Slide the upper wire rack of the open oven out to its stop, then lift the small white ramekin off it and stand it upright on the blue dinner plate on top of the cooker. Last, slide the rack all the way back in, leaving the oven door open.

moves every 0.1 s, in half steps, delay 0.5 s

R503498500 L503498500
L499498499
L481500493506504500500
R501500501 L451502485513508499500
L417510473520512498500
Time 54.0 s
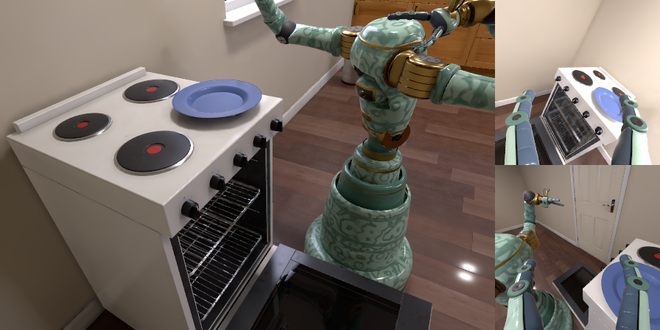C536 R513541512531521407405501469083t500451596i500549597e532581571 L571544408404520481475461589083t500550596i500451597e652581399

L383530465526514496500
L356560465532514490500
L339600470536514486500
L335640481536512484500
L350676497534510481500
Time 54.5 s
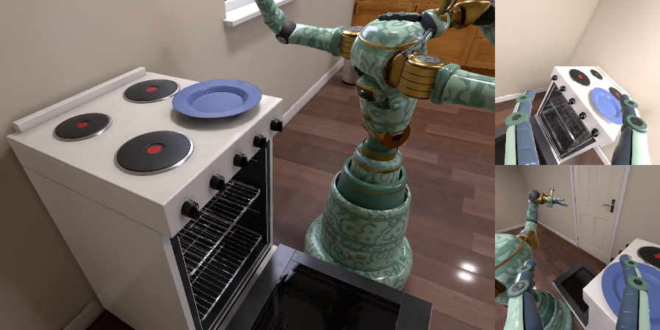C536 R513541512531521407405501469083t500450596i500549597e532581571 L560545404403522489480453586083t500550596i500451597e645578394

L376696520528508477500
L409696539524506476500
L442678546520506480500
L469642544514506485500
L485590532508504491500
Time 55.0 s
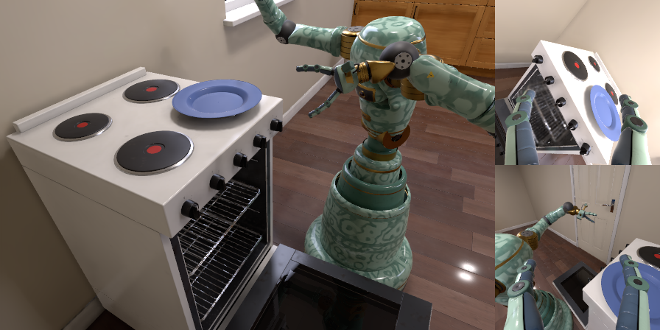C536 R513541512531521407405501469083t500450596i500549597e532581571 L517577399407536511481430569083t500550596i500451597e615582383

L496540517503502495500
hold
hold
hold
hold
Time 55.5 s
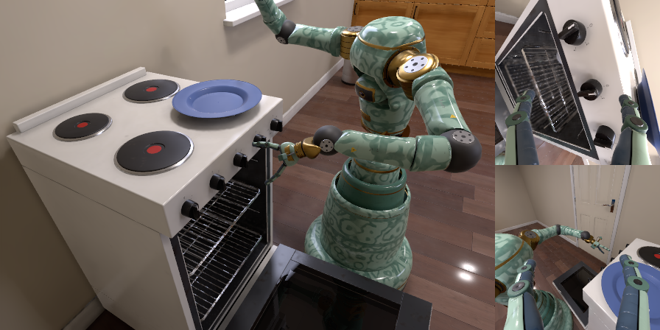C536 R513541512531521407405501469083t500450596i500549597e532581572 L501620410415548522472424559083t500550596i500451597e599598385

hold
L503494500
hold
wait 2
R503502500 L501502501
R501512501e491520490 L501512501e496520501
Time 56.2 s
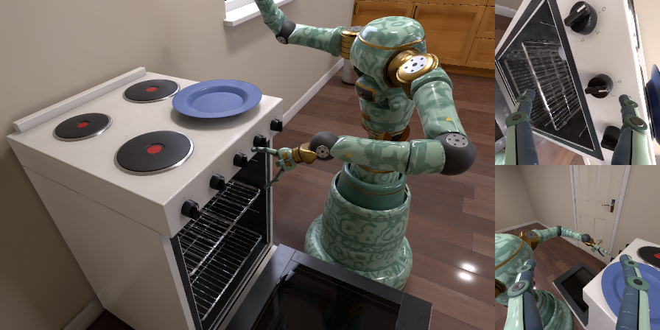C536 R513541512531521407405501469083t500450596i500549597e532581572 L501621410416549523471424558083t500550596i500451597e599598385

R501524501e485536484 L501524501e497538503
R500534500e485546484 L501536501e497550503
R501542499e488552489 L503542500e497556503
R503548500e488556489 L503548500e497560503
R501542501e489552491 L501544501e496554501
R501538501e489546491 L501538501e496550501
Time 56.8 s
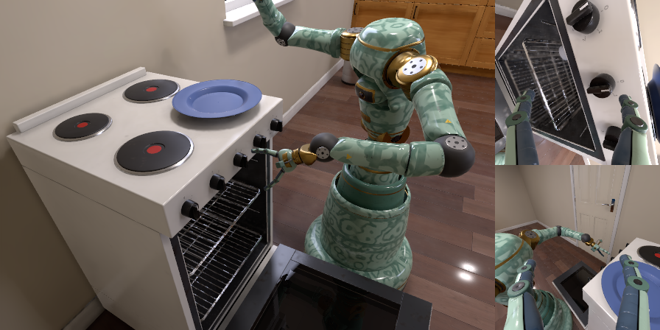C536 R512544512531521407405501469083t500450596i500549597e531586570 L501625410416549523471424558083t500550596i500451597e599602385

R503534500e489542491 L503534500e497546500
R503536500e489544494 L503534500501500499500e496546498
R503540500e489546494 L501538501e494550500
R501540501e488548492 L501540501e496552501
R501538501500500500500e488548492 L501540501e497550500
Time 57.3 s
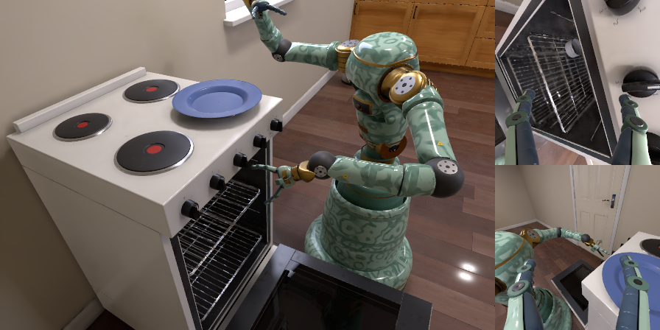C536 R512556512531521407405501469083t500450596i500549597e528600568 L501637410416549523471424559083t500550596i500451597e599617385

R503540500e488548492 L503540500e497550500
R504538502e489546494 L503538500e497550500
R504538502e489546494 L501536501e497548500
R503538500e489546494 L501536501e496550501
R503538500e489546494 L503538500e497550500
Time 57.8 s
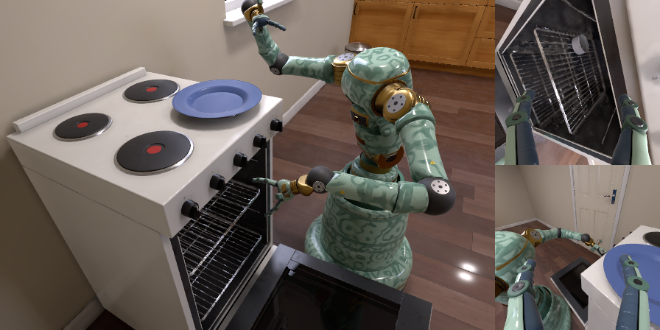C536 R512567512531522407405501469083t500450596i500549597e525613567 L501649410416550523471424558083t500550596i500451597e598630385

R504538502e488546492 L503538500e497552500
R504538502e486548491 L501536501e496554501
R504532502e485542489 L501532501e496554501
R504524502e484534488 L503522500500500503500e496550501
R504512502e488522489 L504510502e498538504
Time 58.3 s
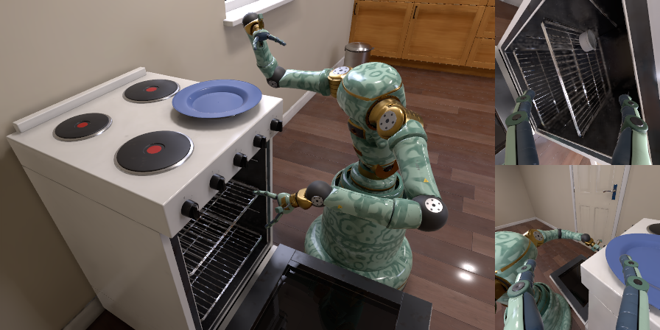C536 R512579512531521407405501469083t500450596i500549597e523626566 L501660410416550523471424558083t500550596i500451597e598643385

R504502502e495508491 Le497522505
L503498500
hold
hold
hold
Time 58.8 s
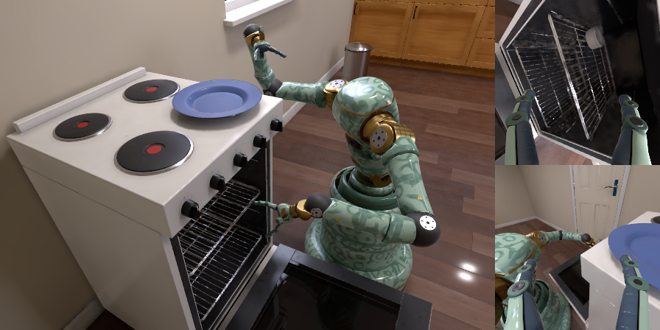C536 R513586512531522407405501469083t500450596i500549597e519635563 L501667410416549523472424558083t500550596i500451597e598655385

L493514504507496502500t500493500i500510500
L483528508514494504500t500488500i500512500
L472540511519492507500t500489500i500511500
L465548512524488508500t500491499i500510499e473578545
L461554513528486507500t500493500i500511500e470590565
L461556513529486509500t500495500i500511500e470578565
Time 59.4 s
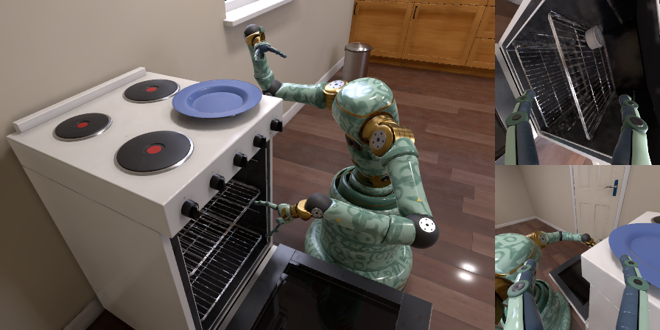C536 R513586512531522407405501469083t500450596i500549597e519636563 L501667410416548523472423557083t500549596i500451597e598657386

L460556515529486509500t500495500i500512500e470556556
R503498500 L460556515529488509500t500494500i500512500
L458550513529488509500t500493500i500505500
L460542512526488509500t500492500i500505500
L458530513517492507500t500491500i500504500
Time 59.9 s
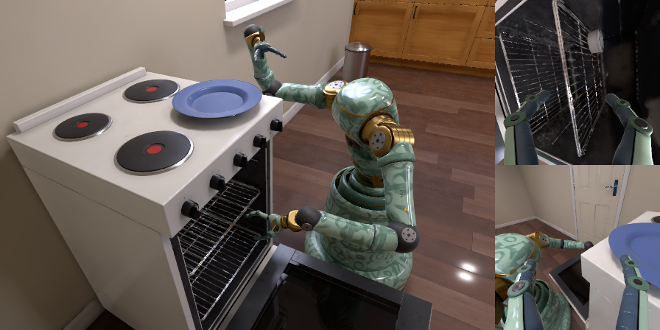C536 R513586512531522407405501469083t500450596i500549597e519636563 L492680413411538524472411536053t500533596i500469597e592676399

L458522510508494503500t500495499i500510498
L456514510t500482494i500528487
L454506512t500494499i500508498
L458502510t500500501i500492502
L465500509t500506503
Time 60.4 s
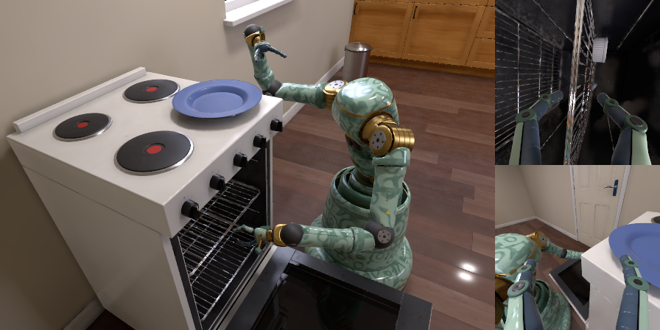C536 R513586512531521407405501469083t500450596i500549597e519636563 L480694417406525522477403508032t500524597i500481597e583684410

L475496509t500498502i500492509
L482496510i500491511
L484496512t500495500
Lt500499500
Lt500499499
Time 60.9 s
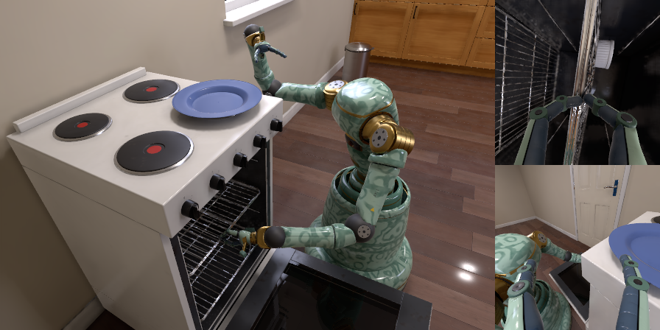C536 R513586512531522407405501468083t500450596i500549597e519636563 L469697419405523520477403505004t500514595i500499587e572683414

hold
hold
hold
R501500501 L485492511i500486513
Lt500483492i500501508
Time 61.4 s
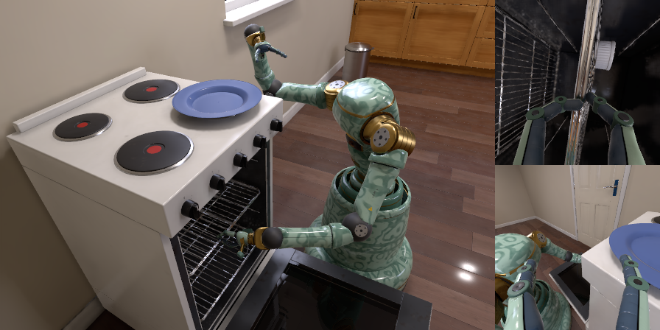C536 R513586512531522407405501469083t500450596i500549597e519636563 L468698419405523521477403505003t500514597i500500584e571683414

Lt500471481i500516498
Lt500466469i500525487
Lt500469471i500523489
Lt500471473i500517494
R501500501 Lt500471474
Li500516493
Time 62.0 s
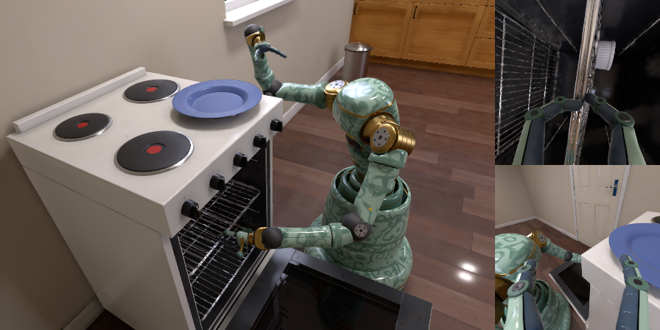C536 R513586512531522407405501469083t500450596i500549597e519636563 L467697419405523521478403505000t500510595i500501582e571682414

Lt500469473i500516491
L495500510
L513500499
L533500486t500467472i500516490
L561502467e556498463
L581500452501500499500t500467471i500516488
L585498451t500523504i500487515
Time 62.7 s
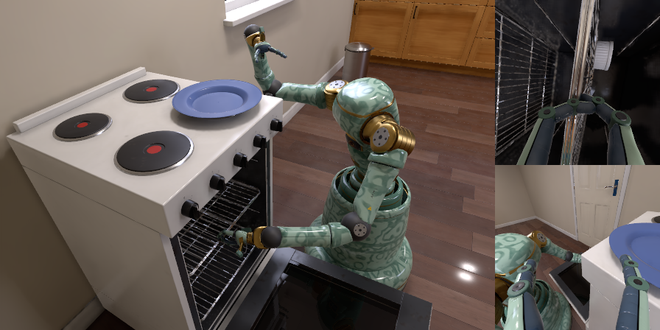C536 R513587512531522407405501469083t500450596i500549597e519636563 L467697419405523520478403505000t500507594i500511581e571682414

L554496470t500534502
L517496492
L500498503t500505499i500503498
L500498503t500507499i500496502
Lt500501499i500497502
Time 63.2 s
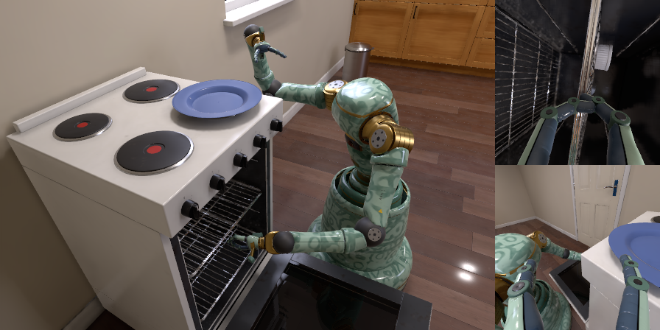C536 R513587512531521407405501469083t500450596i500549597e519636563 L480697411405523521477403505000t500507594i500511582e586681405

Lt500501499
Lt500494499
Lt500492500
Lt500492500
Lt500494500
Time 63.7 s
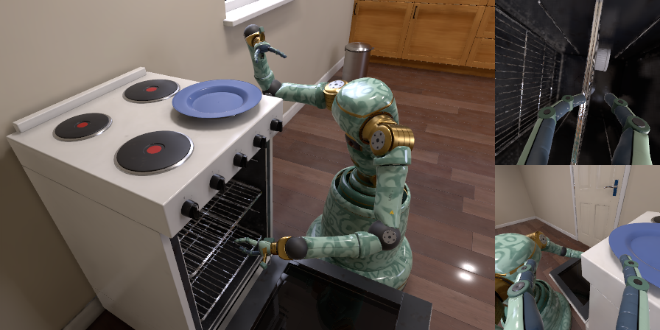C536 R513587512531521407405501469083t500450596i500549597e519636563 L484697409405523521477403505024t500537597i500502594e588681404

Lt500495500
Lt500495500
Lt500495500
Lt500495500
Lt500495500
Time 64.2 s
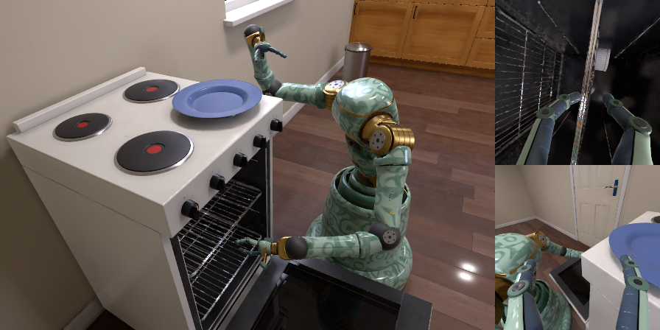C536 R513587512531521407405501469083t500450596i500549597e519636563 L485697409405523521477403505019t500529596i500499597e588681404

Lt500495500
Lt500495500
Lt500495500
Lt500495500
Lt500495500
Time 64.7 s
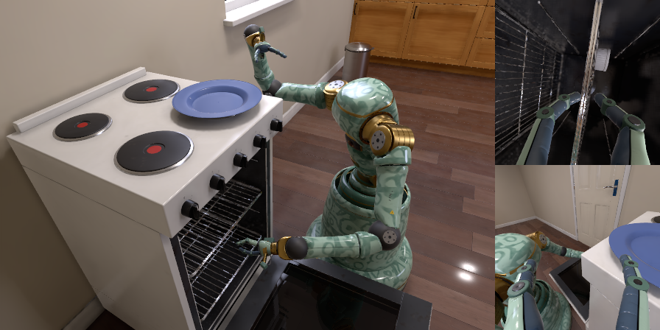C536 R513587512531521407405501469083t500450596i500549597e519636563 L484697409405523521477403505012t500522596i500499597e588681404

Lt500495500i500498500
Lt500506500i500483500
Li500483500
hold
hold
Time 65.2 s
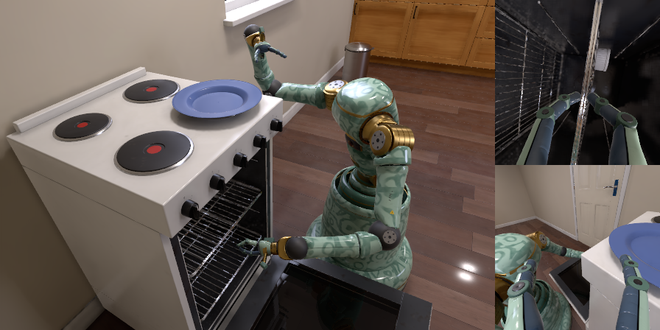C536 R513587512531521407405501469083t500450596i500549597e519636563 L484697409405523521477403505004t500514596i500499597e588681404

hold
hold
L490498507
L471498515
L456498523
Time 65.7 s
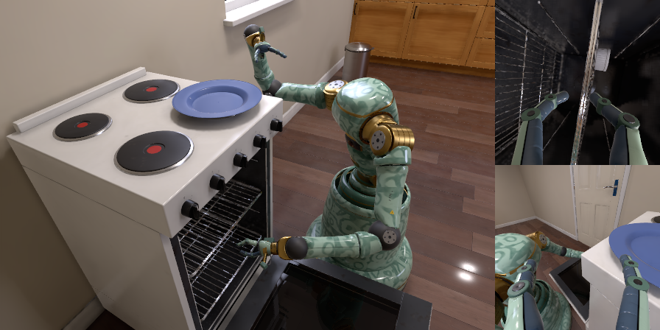C536 R513587512531521407405501469083t500450596i500549597e519636563 L484697409405523521477403505025t500519597i500483597e588681404

L446498527
L448498525
L456498523
L464498519
L468498515
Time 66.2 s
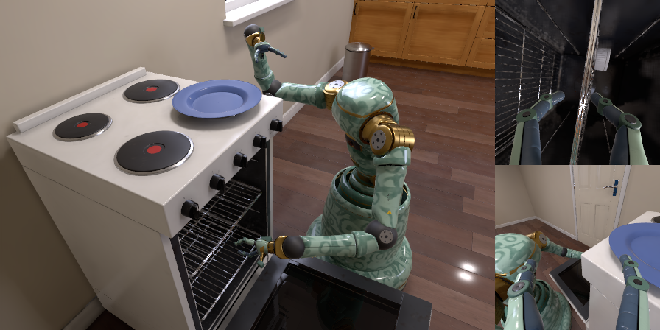C536 R513587512531521407405501469083t500450596i500549597e519636563 L480697411405523521477403505027t500519596i500481597e582682407

L480498510
hold
L501496501
Lt500499500i500501500
Lt500495500i500505500
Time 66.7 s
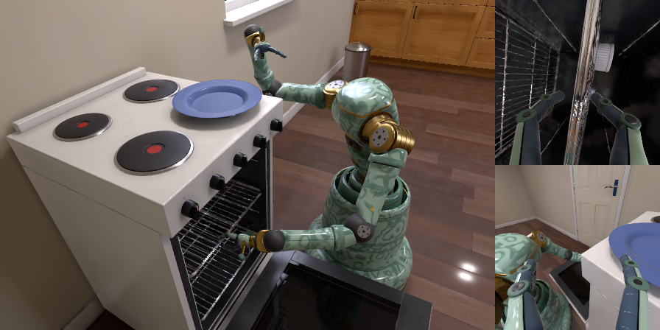C536 R513587512531521407405501469083t500450596i500549597e519636563 L467698417405523521477403505027t500519596i500481597e570681414

hold
Lt500495500i500505500
Lt500495500i500505500
Lt500495500i500505500
Li500505500
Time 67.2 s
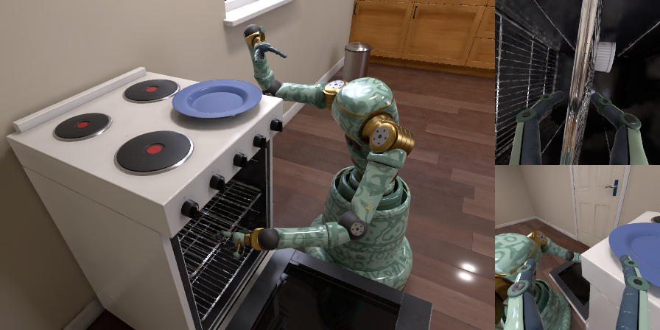C536 R513587512531521407405501469083t500450596i500549597e519636563 L465697418405523521477403505024t500518597i500483597e569681414

Lt500500499i500505500
Li500505500
Li500505500
Li500505500
Lt500498500i500502499
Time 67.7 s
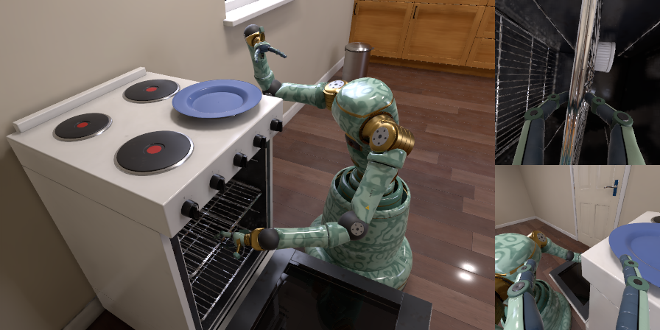C536 R513587512531521407405501469083t500450596i500549597e519636563 L465697418405523521477403505011t500512597i500490597e569681414

Lt500486494i500518488
Lt500473483i500532468
Lt500467470i500535449
L503498500t500469472i500534451
Li500535450
Lt500470474
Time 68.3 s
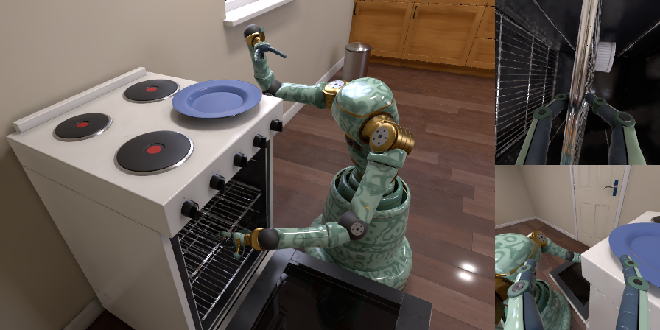C536 R513587512531521407405501469083t500450596i500549597e519636563 L465697418405523521477403505003t500511596i500497596e569681414

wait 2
L510500496
L520500490
L532498482
L539498478
L553500472
L566500463
L575500457
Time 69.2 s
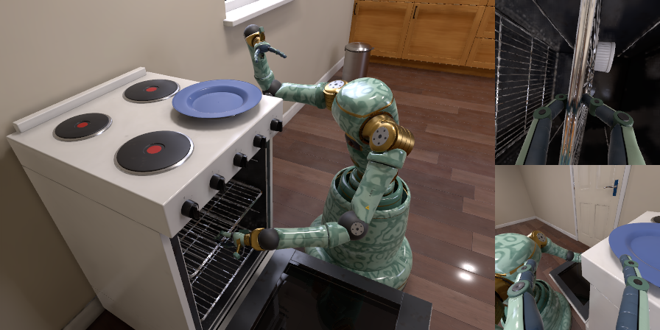C536 R513587512531521407405501469083t500450596i500549597e519636563 L466697417405523521477403505001t500509594i500497596e570681413

L576500456
L576500456
L576500456
L578500455
L578500455
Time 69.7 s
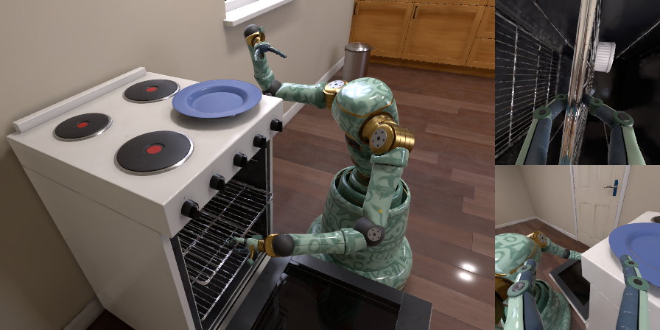C536 R513587512531521407405501469083t500450596i500549597e519636563 L479697409405523521477403505001t500509594i500497596e585682406

L576500456
L575500455
L567500458
L556500466
L538500477
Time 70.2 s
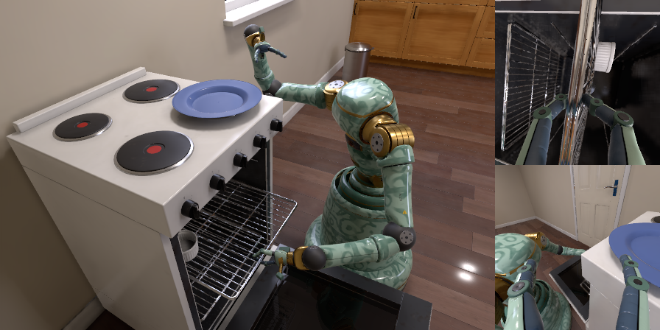C536 R513587512531521407405501469083t500450596i500549597e519636563 L499697397405523521477403505001t500509594i500497596e603680403

L526500484
L519500488
L515500489
L510500493
hold
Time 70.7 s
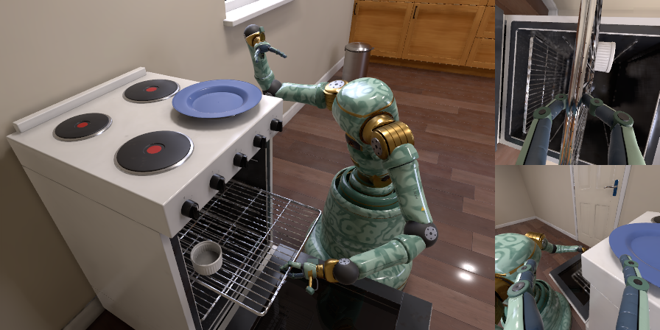C536 R513587512531521407405501469083t500450596i500549597e519636563 L516697387405524521477403505001t500509594i500497595e615679404

hold
Lt500471477i500535453
Lt500481490i500530473
Lt500506505i500505500
Lt500541501i500465505
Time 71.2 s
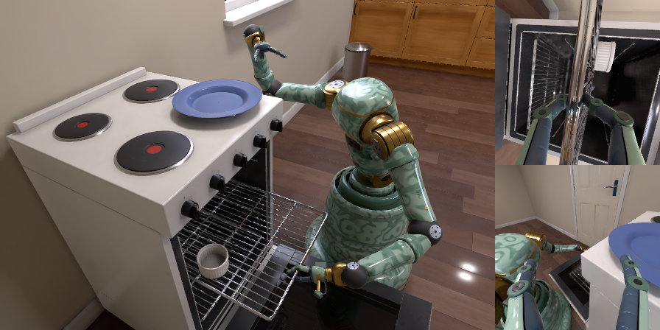C536 R513587512531521407405501469083t500450596i500549597e519636563 L519697386405523522477403505001t500509594i500497596e616679404

Lt500559486i500435489
Lt500549483i500436482
L501498499i500459479
Lt500510490i500482485
R503498500
L506496500t500498501i500506504
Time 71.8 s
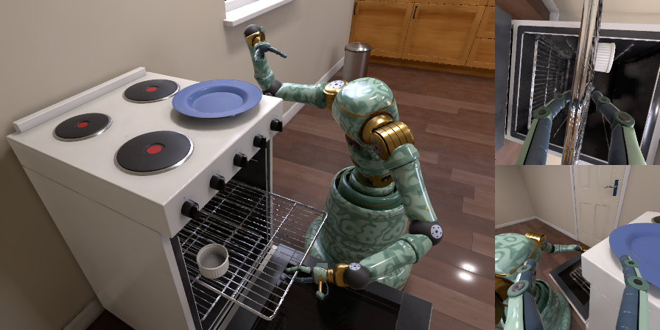C536 R513586512531522407405501469083t500450596i500549597e519636563 L520697385405524521477403505066t500546598i500469602e617679405

L522484494t500490508i500512509
L532472490497500500500
L518468490488506495500t500491506i500504503
R501500501 L496468490478512490500t500503498i500503502
L482468489472514487500t500491505i500522508e484450450
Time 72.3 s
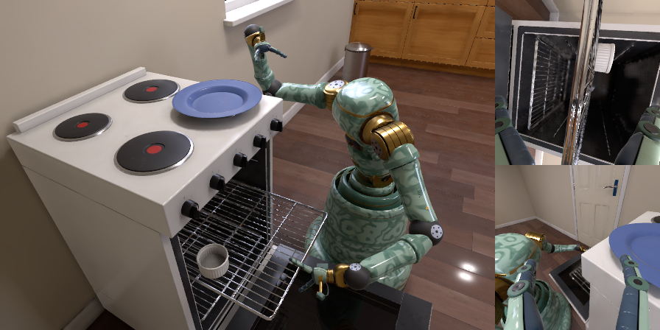C536 R513586512531522407405501469083t500450596i500549597e519636563 L521697385405524521477403505083t500571581i500432584e617679405

L474468491472516487500t500498501i500502501
L472468493471516486500t500486507i500520506
L471468494471516486500t500501500i500491496
L470470497470516487500
L470472500470516487500
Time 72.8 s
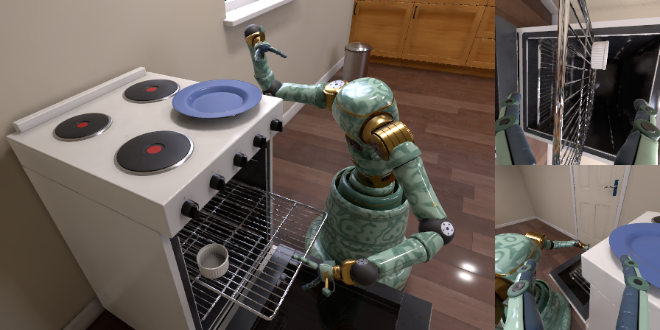C536 R513587512531522407405501469083t500450596i500549597e519636563 L522690382409533524472406521083t500562589i500445593e619670397

L467474502471516486500
L463476504472514487500
L460476509472514487500
L454478514471516486500
L449480518470516487500
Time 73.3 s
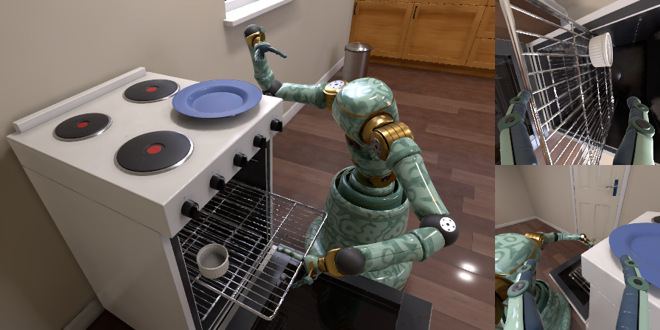C536 R513587512531522407405501469083t500450596i500549597e519636563 L514682380418552525466421551083t500558592i500444593e610656386

L448482523470516487500
L448484523471516486500
L448484523471516486500
L448484523470516487500
L448484523471516488500
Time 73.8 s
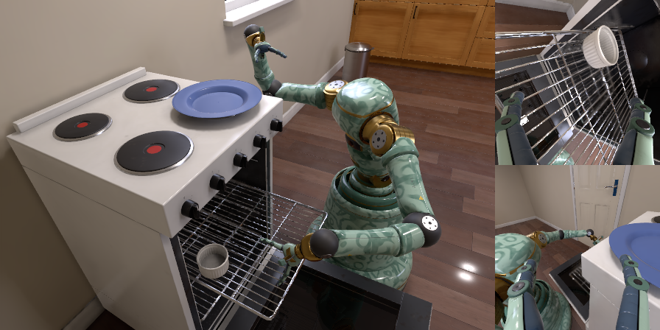C536 R513587512531522407405501469083t500450596i500549597e519636563 L502677383429568520466443575083t500559591i500442592e594654385

L451484523472516487500
L451484523471516486500
L452486521472514487500
L458488519475512490500
L469490514482510492500
